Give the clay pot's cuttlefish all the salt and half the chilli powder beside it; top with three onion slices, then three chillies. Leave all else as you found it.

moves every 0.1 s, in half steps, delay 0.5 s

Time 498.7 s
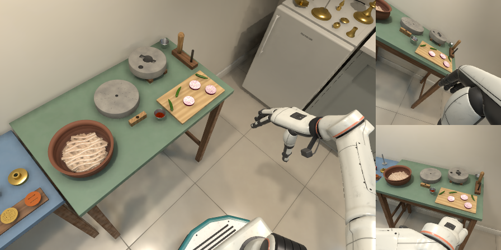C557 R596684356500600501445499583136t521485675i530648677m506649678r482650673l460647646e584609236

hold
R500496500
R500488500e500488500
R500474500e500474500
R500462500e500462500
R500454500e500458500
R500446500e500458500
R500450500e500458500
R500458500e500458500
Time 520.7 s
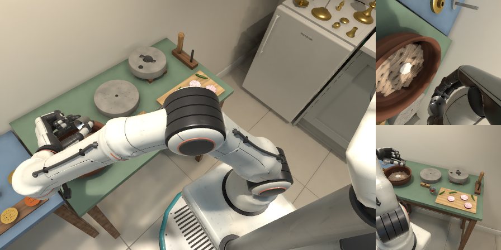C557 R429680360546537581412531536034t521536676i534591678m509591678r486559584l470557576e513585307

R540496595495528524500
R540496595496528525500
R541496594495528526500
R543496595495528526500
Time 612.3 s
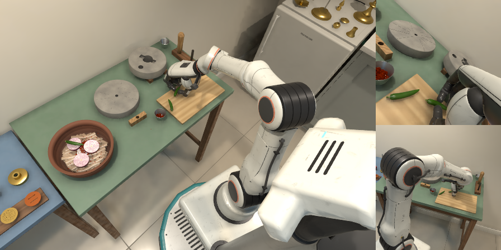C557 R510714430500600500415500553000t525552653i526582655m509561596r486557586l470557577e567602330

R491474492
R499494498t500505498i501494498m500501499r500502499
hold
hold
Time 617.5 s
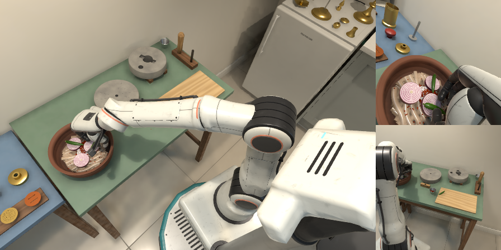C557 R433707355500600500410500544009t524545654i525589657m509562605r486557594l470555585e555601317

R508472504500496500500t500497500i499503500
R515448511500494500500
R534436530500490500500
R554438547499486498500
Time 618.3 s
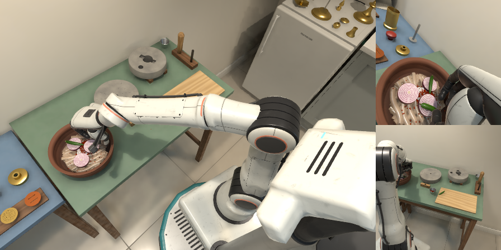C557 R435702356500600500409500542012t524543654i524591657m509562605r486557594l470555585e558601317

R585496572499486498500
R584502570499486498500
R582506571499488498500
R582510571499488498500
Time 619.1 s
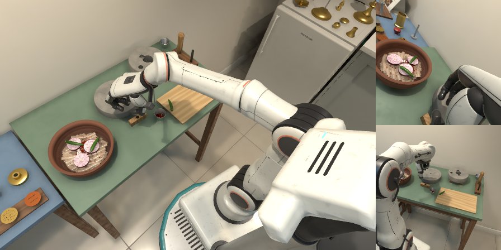C557 R466690383499600500402499521013t524542654i524592657m509562605r486557594l470555585e572600312

R581522570499488498500
R577522565500488497500
R565518554500490497500
R547514540499492496500
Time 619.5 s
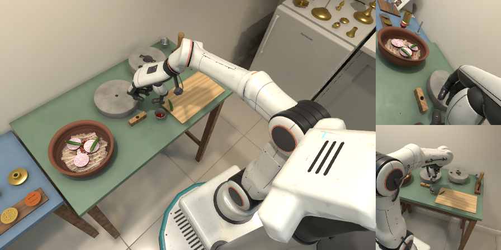C557 R483692398499600501401499511013t524542654i524592657m509562605r486557594l470555585e570600316

R527510520
R509504506
hold
R502500499500500500500
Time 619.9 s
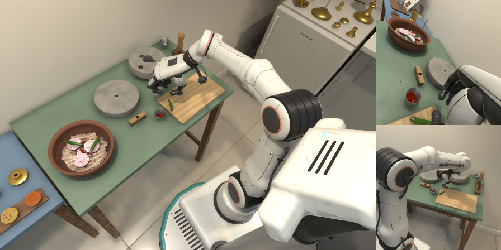C557 R500696412499600500400499501013t524542654i524592657m509562605r486557594l470555585e567601325

hold
hold
hold
hold
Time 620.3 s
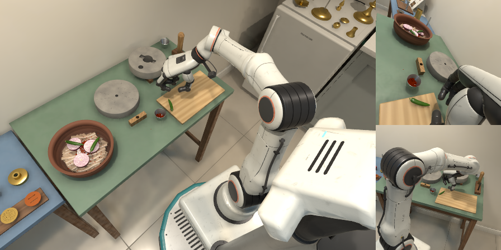C557 R506698418500600500400500498013t524542654i524592657m509562605r486557594l470555585e567602331

hold
R499500498
hold
R500498497
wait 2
R495512486
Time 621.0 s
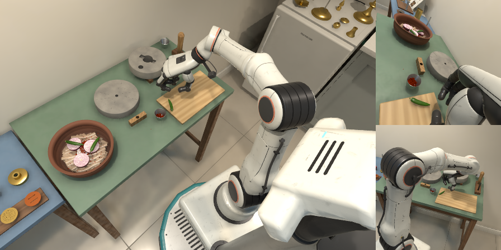C557 R506698418500600500400500498013t524542654i524592657m509562605r486557594l470555585e567602331

R490524473
R488534469
R490538473
R492542479
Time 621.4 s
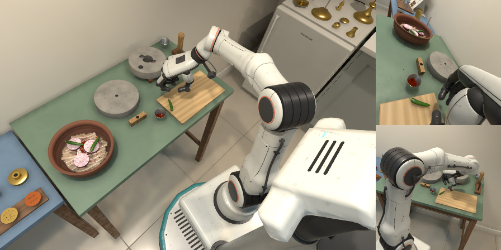C557 R506698418500600500400500498013t524542654i524592657m509562605r486557594l470555585e567602331

R495540486
R498538491
R501536494t500505500i500497500
R500524497t500507500i500495500
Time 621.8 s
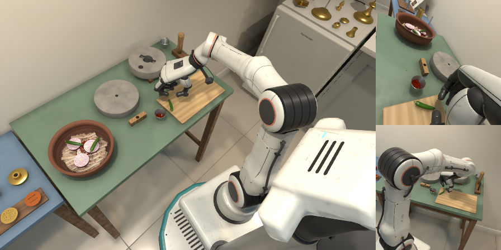C557 R504702414500600500400500498013t524542654i524592657m509562605r486557594l470555585e567601329

R500510497i501495500
R503508498t500503500i500496501
Ri500496501
hold
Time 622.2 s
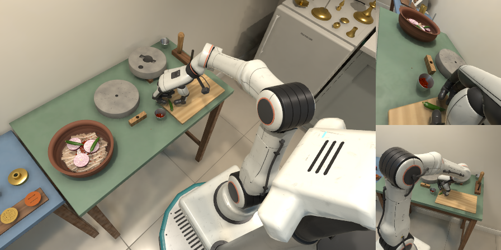C557 R503712410500600500400500498013t524542654i524592657m509562605r486557594l470555585e566602330

Rt500502500i500497501
Rt500503500i500497501
Ri500497501
Rt500503501i500497502
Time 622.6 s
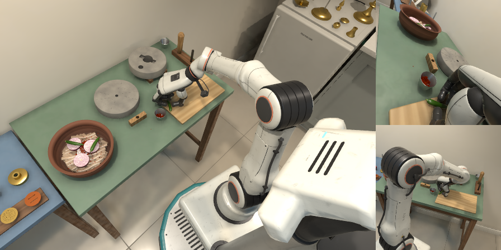C557 R502715410499600500400499498005t524548654i525587655m509562605r486557594l470555585e565602332

Rt501499500i500501501
Rt501501499i500499500m500500499r500500499l500500499
Rt501503498i501498499m500500496r500500496l500500496
Rt500504498i500496499m500500495l501500496
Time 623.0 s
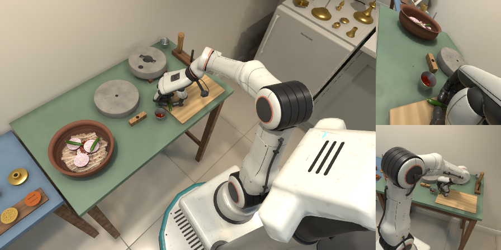C557 R502715410499600500400499498001t524550654i526584655m509562605r486557594l470555585e565602332

R503504498m500500495r500500496l501501496
R503498498t500504499m500500495r500500496l501501496
R502488499m500500496r500500496
R502470499i501496499m500500496r500501496l500501497
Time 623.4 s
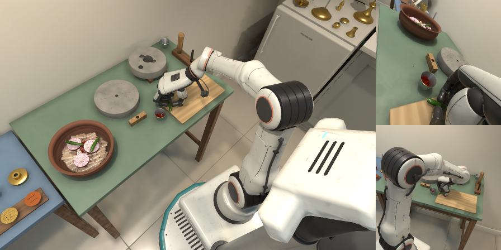C557 R502715410500600500400500498000t524551654i526583655m509562605r486557594l470555585e565602332

R498452497t501505499m500500496r499501496l500501497
R492436493m500500496r499501496l500501497
R487424489m500500496r499501496l500501497
R483426487i500495498m500501496l500501497
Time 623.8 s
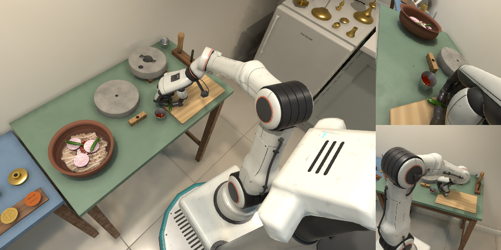C557 R503715410500600500400500498000t524552653i526582655m509562599r486557588l470556580e566602331

R482436486t500505498r500502498l500501498
R489464488
R496486495m500501499r500502499l500501499
hold
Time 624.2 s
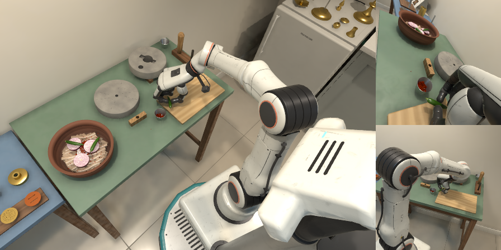C557 R502706409500600500400500498000t525552654i526582656m509562593r486558583l470558576e567601327

hold
hold
hold
R481500481
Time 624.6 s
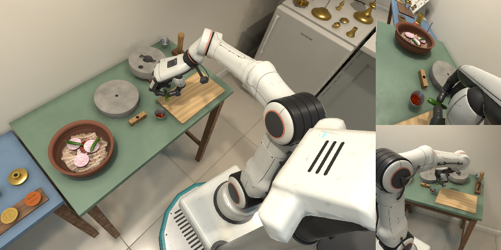C557 R498693407500600500400500498000t525553654i526582656m509563590r486559580l469559573e569600321

R458500459
R438500439502502499500
R428498429502504499500
R420500422
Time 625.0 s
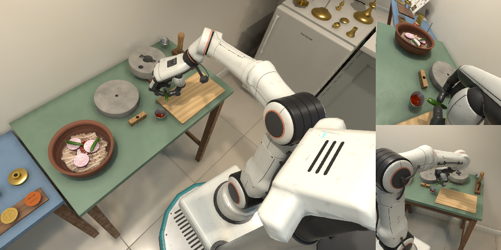C557 R498693407500600500400500498000t525553654i526582656m509564589r486560580l469560572e568600322

R420500422500502503500
R422500424500504503500
R422500424
R422502424501502504500
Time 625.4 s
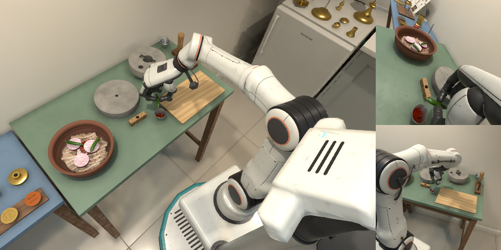C557 R488693397501600500400501499000t524553654i526581656m509564589r486560580l469560572e569600318

R422506424501502504500
R422506424500504503500
R419506423
R420508425500502503500
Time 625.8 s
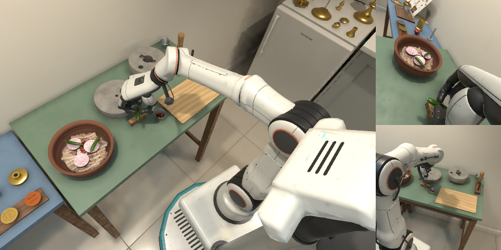C557 R471694381502600500400502501000t524553654i526581656m509564589r486560580l469560572e570600314

R422512424500504503500
R422514424
R424518424501502504500
R433528432
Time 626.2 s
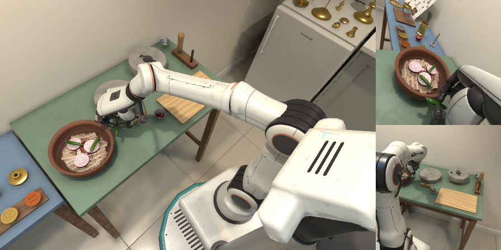C557 R453695364502600500400502504000t524553654i526581656m509564589r486560580l469560572e568600315

R444536444
R466540468
R489536488t500504498i501496498r500501499
R502520499t500501500i500499500r500501500
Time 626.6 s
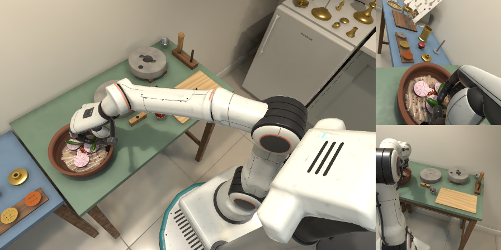C557 R436698348502600500400502506000t524553654i526581656m509564589r486560580l469560572e560601317

Rt500499500i500501500r500499500
R503494500t500499500r500499500
Rt500498500i500502500
Rt500497500i500503500
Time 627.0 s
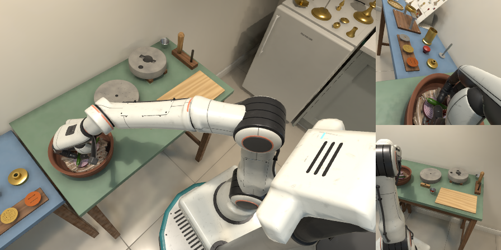C557 R425706338502600501400502506000t524553654i526581656m509564589r486560580l469560572e551603318

Rt500494500i499505500m500499503r500500502l500499502
Rm500499508r500499505
Rm500497510l501497507
Rm500499510r500498509l502496506
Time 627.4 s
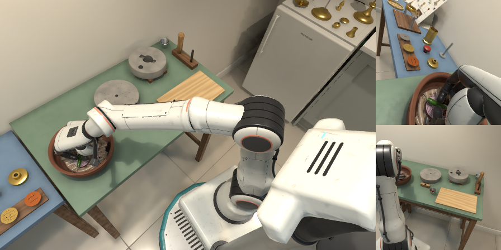C557 R425708338500600500400500506001t524551655i526583656m509564589r486560580l469560572e550603318

Rm500500508l501498507
Rr500499506l501499505
R503496500m500500503l500501504
Rm500500502r500500503l501500503
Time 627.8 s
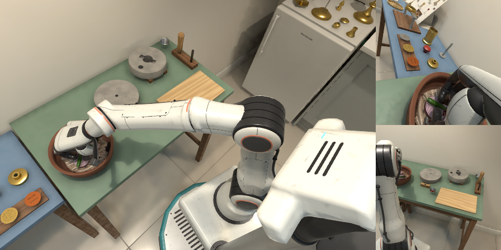C557 R425707338500600500400500506008t524546655i525588656m509562594r486559583l468559574e550603318

hold
hold
hold
hold
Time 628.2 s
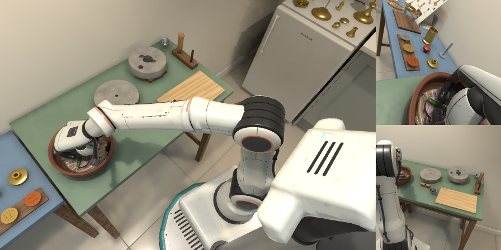C557 R425707338500600500400500506009t524545655i525588656m509562604r486557591l470555582e550603318

hold
hold
hold
hold
hold
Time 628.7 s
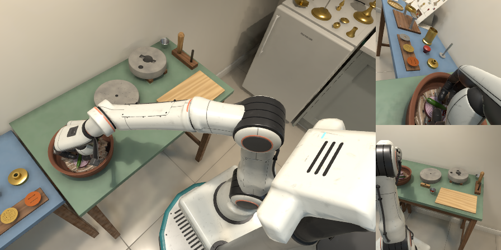C557 R426707339500600500400500506009t524545655i525588656m509561605r486557593l470555585e550603318

hold
hold
R506476501
R510450500
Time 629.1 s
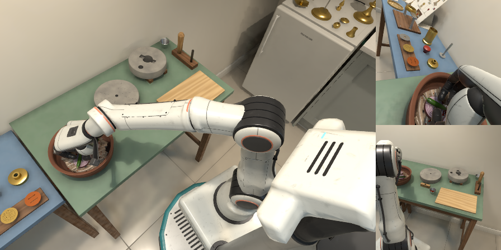C557 R426707339500600500400500506009t524545655i525588656m509561605r486557593l470555585e550603318

R518426497
R528416494t500497500i499503500
R535410494t500491500i499509500
R542410494t499486502i498513502
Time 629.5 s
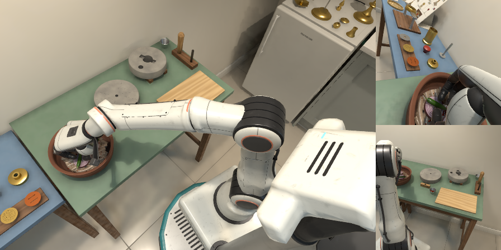C557 R426707339500600500400500506009t524545655i525588656m509561605r486557593l470555585e550603318

R547416493t496484511i497516512
R548420492t497486518i498513520
R542436494t501483518i499516517
R531456495t502483511i500512508
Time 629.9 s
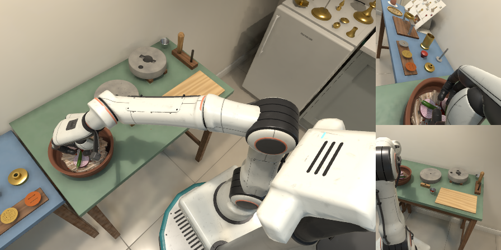C557 R429694338500600500400500506009t524545655i525589656m509561605r486557593l470555585e558601316

R518478497t501483504i500518502
Rt501482501i500519501
R501500502t500483501i500520501
Rt500481499i500513500
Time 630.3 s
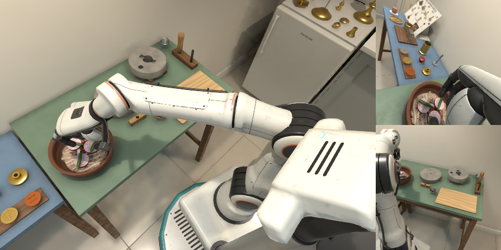C557 R439675336499600500400499506037t521527665i521608669m509562605r486557593l470555585e571600312

Rt498486499i500511499
Rt498491498i500508498
hold
hold
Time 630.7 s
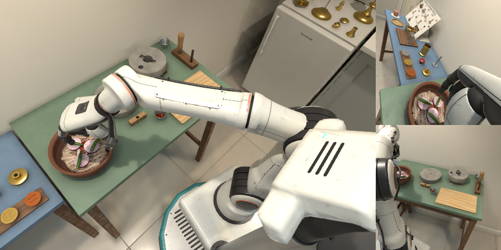C557 R443670335500600500400500506069t523505677i521629678m509562605r486557593l470555585e575600311

hold
hold
hold
hold
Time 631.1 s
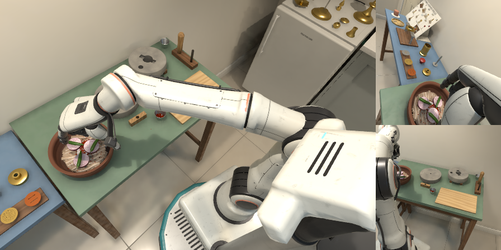C557 R443670335500600500400500506098t522485675i521646677m509562605r486557593l470555585e575600311

hold
hold
hold
hold
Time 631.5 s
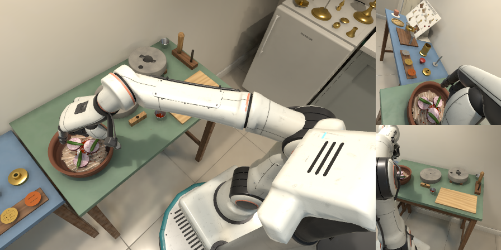C557 R443670335500600500400500506100t521484675i521649676m509562605r486557593l470555585e575600311

hold
hold
hold
hold
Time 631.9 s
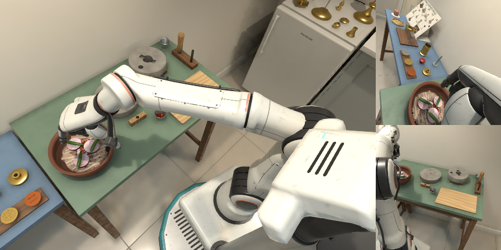C557 R443670335500600500400500506100t521484675i521649676m509562605r486557593l470555585e575600311

hold
hold
hold
hold
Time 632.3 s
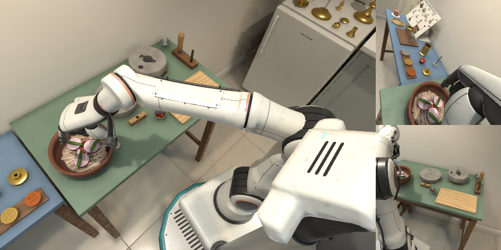C557 R443670335500600500400500506100t521484675i521649676m509562605r486557593l470555585e575600311

hold
hold
hold
hold
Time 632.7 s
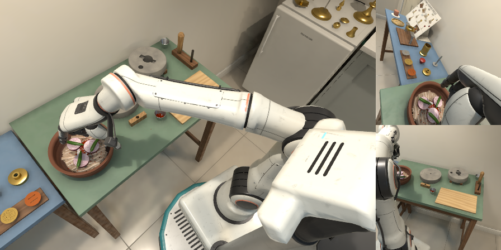C557 R443670335500600500400500506100t521484675i521649676m509562605r486557593l470555585e575600311

done
